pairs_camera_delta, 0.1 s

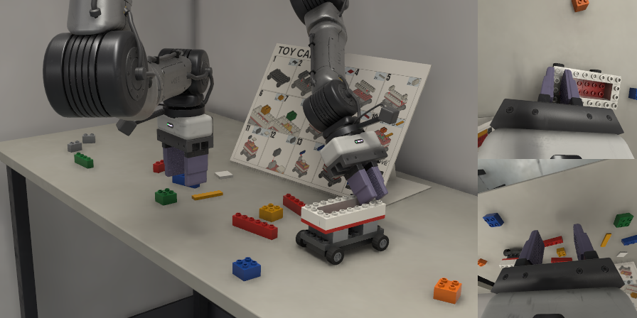R -90 23 1185, 0 96 29, -60 -23 77, 52. L 223 58 1177, 36 87 -32, -84 16 -52, 14. Base. Camera 488, 0 -96 -29

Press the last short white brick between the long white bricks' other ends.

R: position x=+0 y=+0 z=+0 | L: position x=+0 y=+1 z=+0 rotation rx=+0.0 ry=+0.0 rz=+0.0 grip=-14 | base forward=+0 left=+0 turn_left=+0.0
